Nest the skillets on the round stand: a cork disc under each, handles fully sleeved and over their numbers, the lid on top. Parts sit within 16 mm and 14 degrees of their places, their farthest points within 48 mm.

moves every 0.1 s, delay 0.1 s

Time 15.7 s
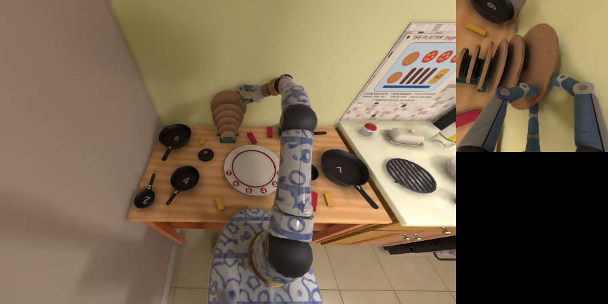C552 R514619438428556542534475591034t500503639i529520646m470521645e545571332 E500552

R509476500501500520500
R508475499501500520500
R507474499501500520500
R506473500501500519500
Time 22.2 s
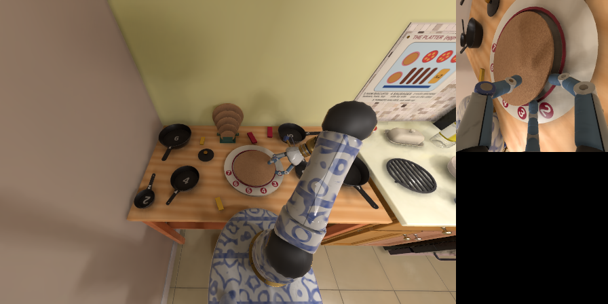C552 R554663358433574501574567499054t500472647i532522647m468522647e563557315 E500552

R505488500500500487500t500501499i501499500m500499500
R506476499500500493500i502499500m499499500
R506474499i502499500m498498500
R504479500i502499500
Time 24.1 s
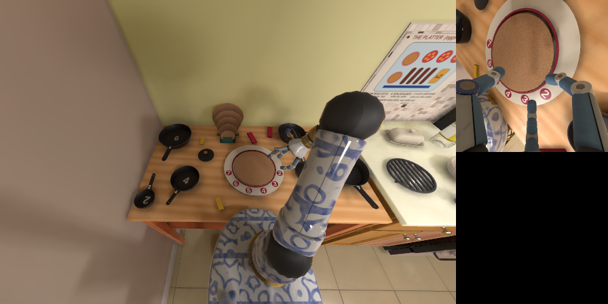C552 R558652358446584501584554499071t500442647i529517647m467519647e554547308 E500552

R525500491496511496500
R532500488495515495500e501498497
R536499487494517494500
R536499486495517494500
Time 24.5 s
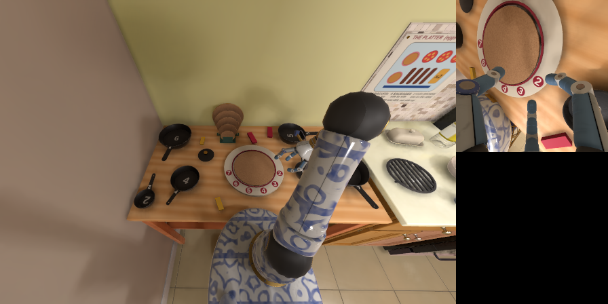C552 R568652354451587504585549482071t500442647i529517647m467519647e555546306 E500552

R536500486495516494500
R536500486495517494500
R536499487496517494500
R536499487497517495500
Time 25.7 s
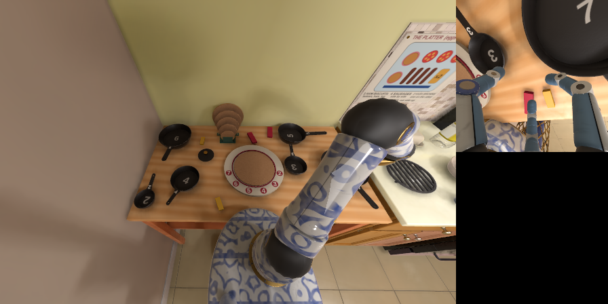C552 R617652337480596519550527418071t500442647i529517647m467519647e565548303 E500552

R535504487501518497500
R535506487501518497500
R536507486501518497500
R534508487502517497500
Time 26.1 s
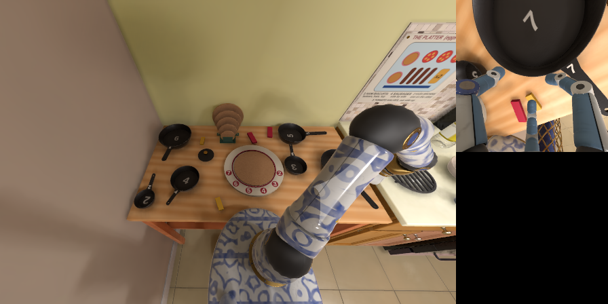C552 R633654331489597524527526407071t500442647i529517647m467519647e571551303 E500552

R528506490502515497500
R521504493502511498500
R511502496501506499500
R504501498
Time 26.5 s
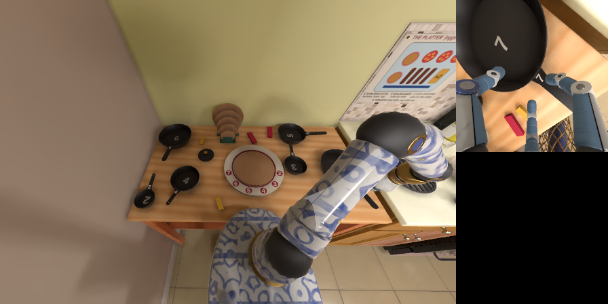C552 R645657327498596528507528404071t500442647i529517647m467519647e577555303 E500552

hold
hold
hold
R501506500
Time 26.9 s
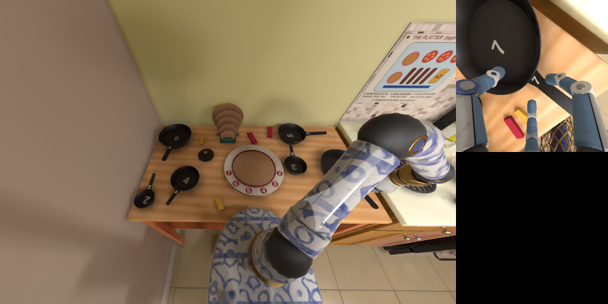C552 R646657326499596528505528404071t500442647i529517647m467519647e577556303 E500552

R502513500500499500500
R502516501
R500516501
R499516500
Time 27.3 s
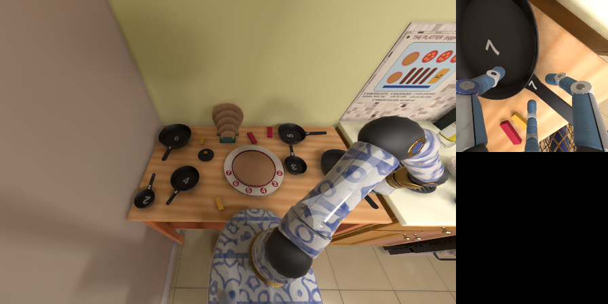C552 R647663326498596528506528404071t500442647i529517647m467519647e580558304 E500552

R500516500
R500513500
R500509500
hold
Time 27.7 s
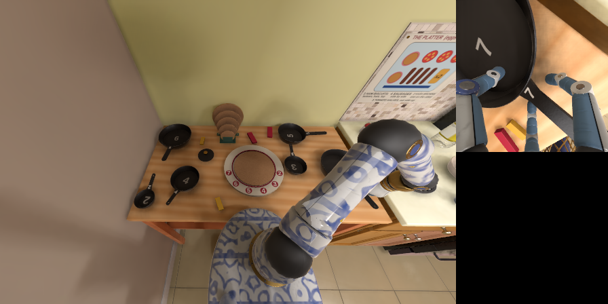C552 R647669326498596528506528404071t500442647i529517647m467519647e582561305 E500552

R500501500
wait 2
Ri493496502m510494500
Ri485491495
Ri484491494m511494500
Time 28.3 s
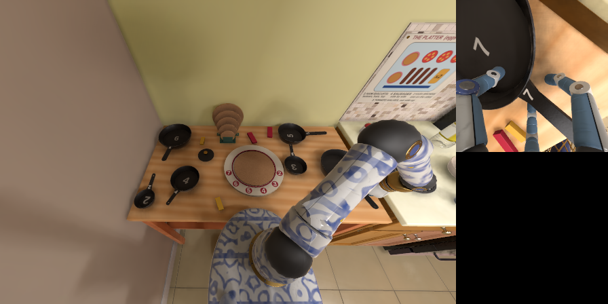C552 R647669326499596528506528404065t500442647i526516648m471516647e582561305 E500552

Ri485491493m507496500
Ri486491492
Ri486492491
Ri487492490
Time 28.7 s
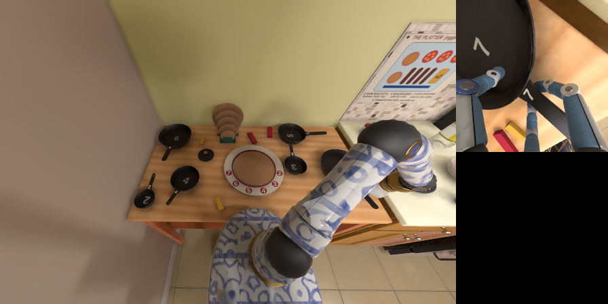C552 R647669326499596528506528404044t500442647i507504639m480512647e582561305 E500552

Ri487493489
Ri488493488
Ri489493488
Ri489493487
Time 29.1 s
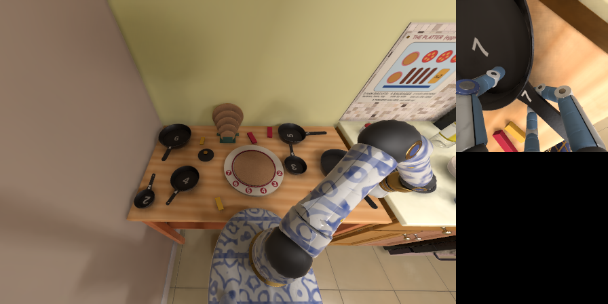C552 R647670326498596528506528404041t500442647i495498630m480511647e582561305 E500552

Ri490492487
Ri491492487
Rt500506499i492492491m503499499
Rt500523500i498496498m513493495
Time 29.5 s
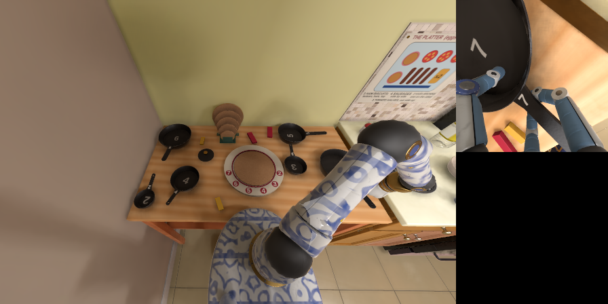C552 R647670326499596528506528404045t500442647i490496627m480511647e582562305 E500552

Rt500512504i500498501m515491492
Rt500509505i495495491m515491492
Rt500511503i492494488m514492490
Rt500517501m514492490
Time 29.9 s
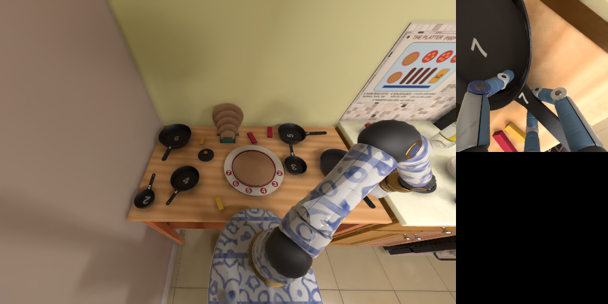C552 R647670326499596528506528404024t500457651i491496629m493505642e582561305 E500552

Rt500519498m513491489
Rt500519497m512491489
Rt500521495m512491488
Rt500523493
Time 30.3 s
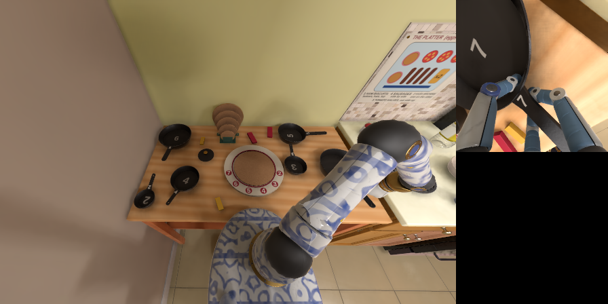C552 R647670327499596528506528404013t500472652i489494626m499502638e582561305 E500552

hold
Rt500520493i495495492
hold
Rt500518494
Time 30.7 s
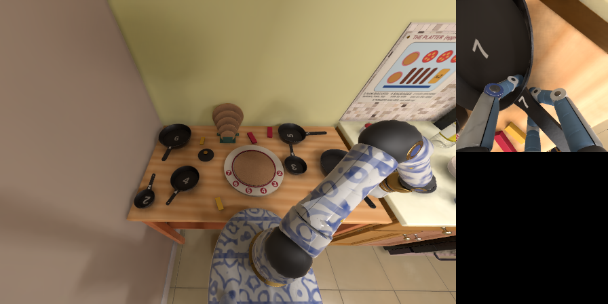C552 R647670326499596529507529404011t500475652i489496626m499503638e583561305 E500552

R500496500499499500500
R501492501499498499500
R503485504499497496500
R505479507499495494500
R505472509499493494500
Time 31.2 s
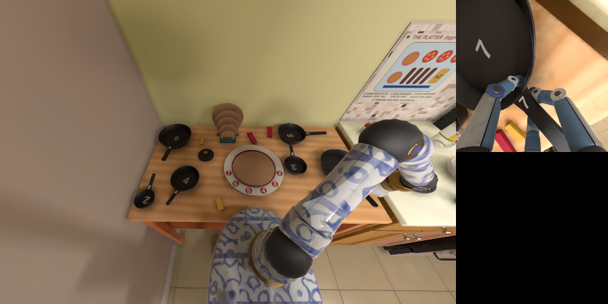C552 R648667327501596529511529405009t500478652i488496625m499503638e581560304 E500552

R505469511500491494500
R503473512502490495500m512491488
R500479510504490496500m512492488
R499483507506491497500m512492488
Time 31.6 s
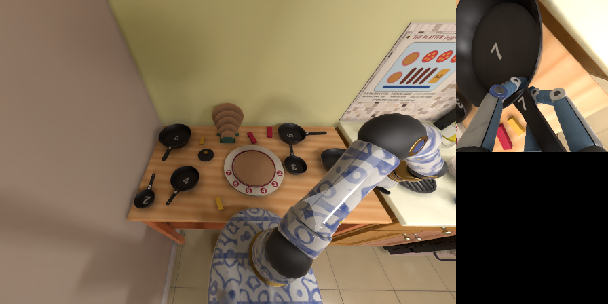C552 R650656332505595531526529408004t500484650i488493622m500500636e578555303 E500552

R498486504508491497500t500512495
R497485502508491498500t500514494
R497482501508493499500t500514494i496495493m511488487
R498478499506496499500i495493490m512485485
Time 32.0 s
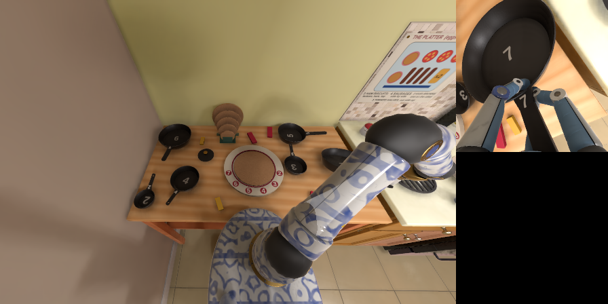C552 R649651335504592540540535415003t500489648i488496625m501505638e577552298 E500552

R499471497t500507497i494491488m512483485
R499472498t500510495i496491490m512483486
R499480499
R499489499
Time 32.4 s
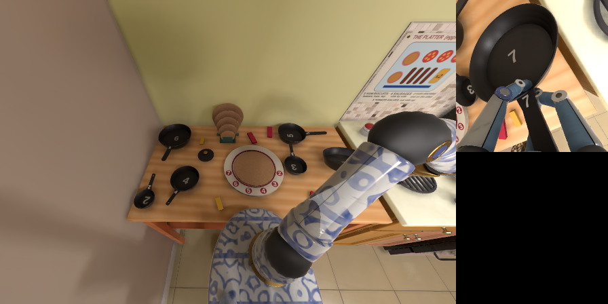C552 R649643335505591541543535417004t500492648i487500626m500509639e574549296 E500552

hold
hold
hold
hold
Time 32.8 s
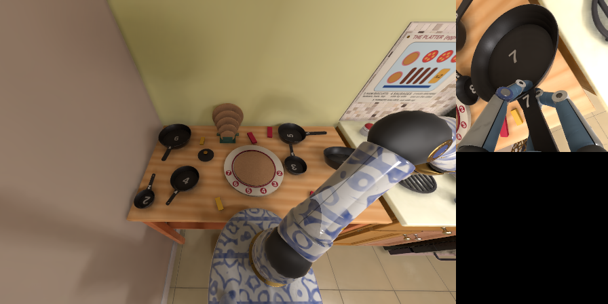C552 R649641335504591541543535417004t500493648i487501627m500510639e574549295 E500552

R499494498507500501500
R498493498508500502500
R498493499508500502500
hold
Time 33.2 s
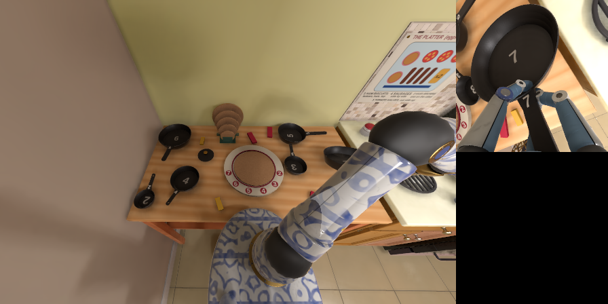C552 R649641335504590542543537418004t500493648i487501627m500510639e574549295 E500552

R499494498506500501500
hold
R499494498506499501500
R499494498506498501500
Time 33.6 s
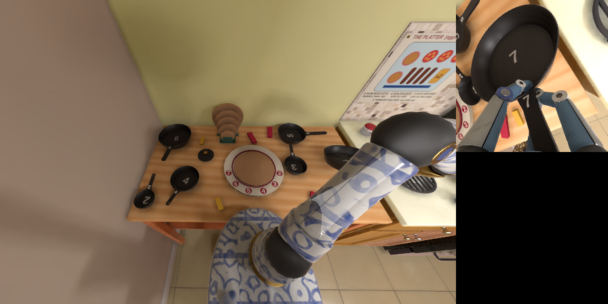C552 R649641335504590544543538418004t500493648i487501627m500510639e574548294 E500552

R500494496506496501500
R501494494506494501500
R502494492505491501500
R503493491505487501500
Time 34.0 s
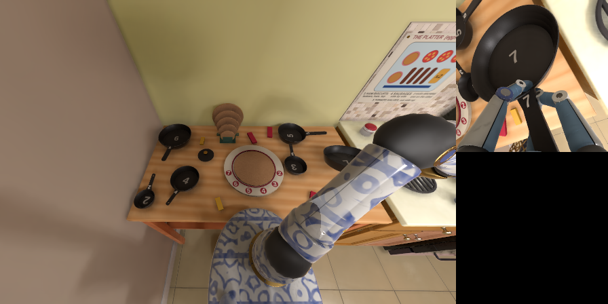C552 R649641334501589545548539421004t500493648i487501627m500510639e576549294 E500552

R503493490506484501500
R504493490507482501500
R504493490506481502500
R503494492506481502500
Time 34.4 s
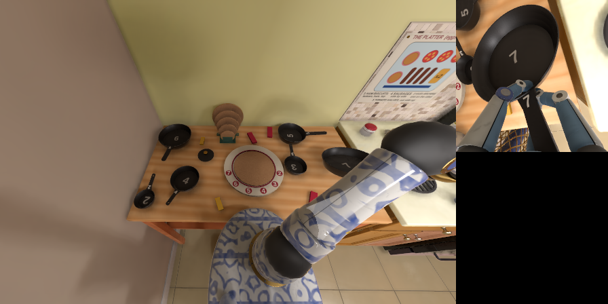C552 R651640331491589545565539435004t500493648i487501627m500510639e582552292 E500552

R502494494506481502500
R501493496505481503500
R499493498505481503500
R498495500505481503500
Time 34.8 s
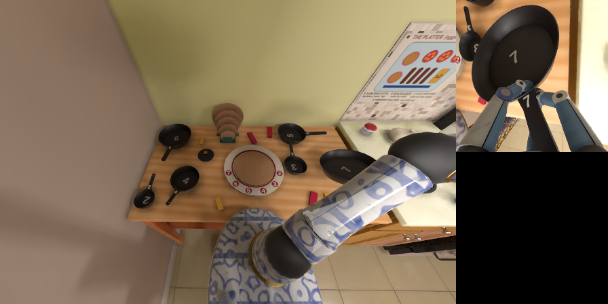C552 R651640329478589541581540457004t500494648i487501627m500511639e588558291 E500552

R497495502505481504500
R495495504504481504500
R493495506504481504500
R491495509504481504500
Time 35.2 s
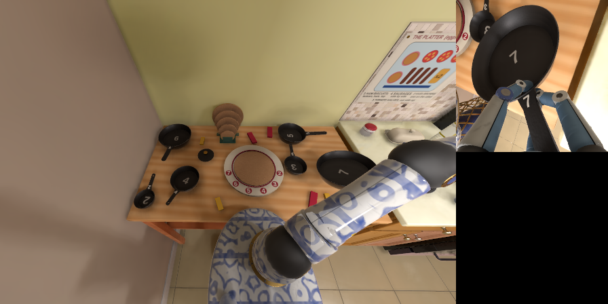C552 R650639330467588534590540482004t500494648i487502627m500511639e593564292 E500552

R490495511504481505500
R488496513503481505500
R487495513502481505500
R485495515502481505500
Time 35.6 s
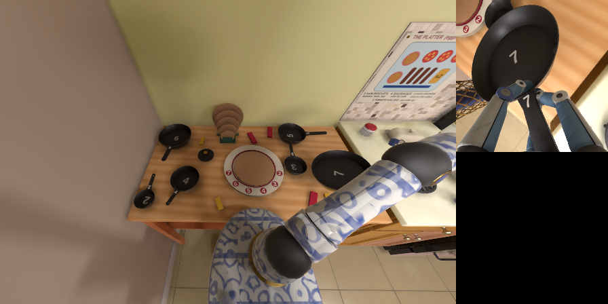C552 R646640334459588524591540510004t500494648i487502627m500511639e595569295 E500552

R483496516502481506500
R482497515501481506500
R481496515500481505500
R479496515500481505500
